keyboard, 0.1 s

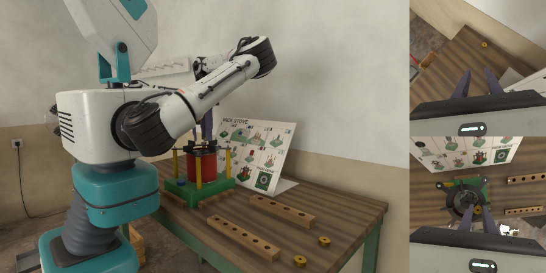R 3 168 887, 1 100 -1, 42 -1 -91, 25. L -31 247 1268, 2 88 47, 100 1 -7, 43. Base. Camera 398, -1 18 98, 100 3 0

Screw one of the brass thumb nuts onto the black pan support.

R> a23 r1 w6 x24 L> d8 f7 w23 i2 e2
